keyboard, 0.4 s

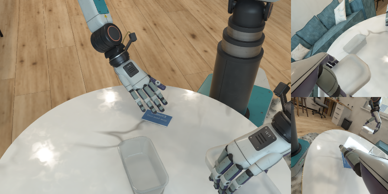R -5 626 759, 16 98 14, 66 0 -76, 26, tips 56 104 74, 26 140 92, 4 149 97, -18 140 94, -40 119 83. L 190 514 373, 0 100 0, 97 0 23, 93, tips 15 9 122, 21 -100 120, 4 -97 123, -12 -96 119, -28 -93 102. Camera 1097, 0 64 77, 100 0 0

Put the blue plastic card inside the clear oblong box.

R> a1 f34 w1 thumb 2 0 0 L> x15
